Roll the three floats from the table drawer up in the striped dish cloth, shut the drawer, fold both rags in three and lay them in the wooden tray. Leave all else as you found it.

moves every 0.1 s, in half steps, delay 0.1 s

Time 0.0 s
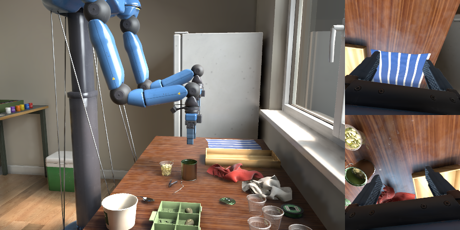C510 R523583565500600500517500599094e443528564 L536562655500600500517500599094e461528666

hold
B497500500
B491500500
B482500500
B472500500
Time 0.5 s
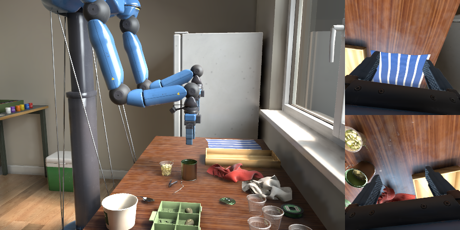C510 R521583566500600500517500599094e442528564 L534563656500600500517500599094e459528667

B463500500
B456500500
B450500500
B445500501
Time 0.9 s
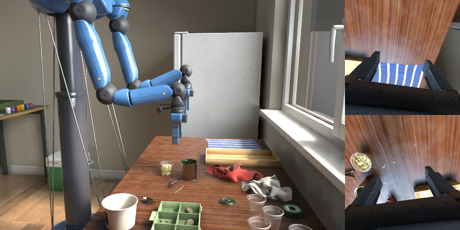C510 R501583569500600500517500599094e421527568 L514562659500600500517500599094e438528670

B440500501
B436500500
B435500500
B433500500
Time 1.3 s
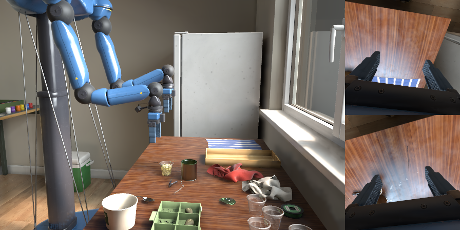C510 R477583574500600500517500599094e400528571 L490562664500600500517500599094e418528674

B432500500
B433500500
B437500501
B440500501
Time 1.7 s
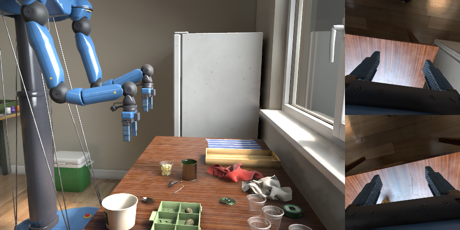C510 R447582579500600500517500599094e371528576 L460562669500600500517500599094e388528679

B444500500
B450500500
B458500500
B465500500
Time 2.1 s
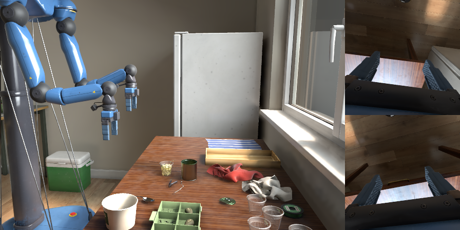C510 R423582583500600500517500599094e346528581 L436562673500600500517500599094e363528683

B473500500
B481500500
B490500500
hold
